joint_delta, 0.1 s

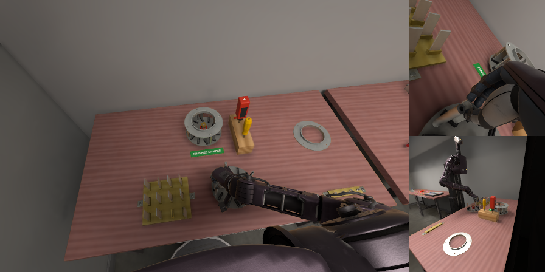R joints 5 45 -58 107 -7 -41 55, 352 -126 89, 7 3 -100, 93 35 8, 8, tips 12 29 105, 20 50 105, 5 50 105, -8 34 53, -18 33 49. Torso joints 908. Base. Head -14 56. Camera 118 -19 797, 54 -13 -83, -23 -97 0

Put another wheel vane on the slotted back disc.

R503514501533513478496509t501495500i500505500m499504500r500500501l500500501 B500500500
